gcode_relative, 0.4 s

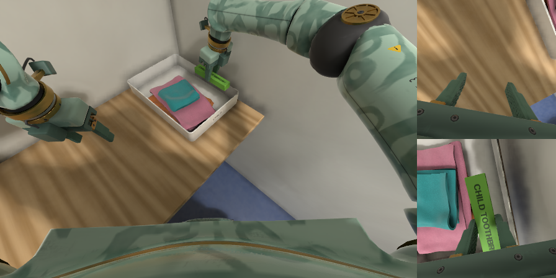R 667 -29 110, 15 14 -98, 71 -71 1, 31. L 359 277 170, 12 0 -99, 0 -100 0, 70. Base. Camera 164 -2 482, 50 -2 -87, -3 -100 0

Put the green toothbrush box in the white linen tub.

T1 G91 G1 X1.9 Y-1.3 Z-6.0 A0.0 B0.0 C0.0 S26.1
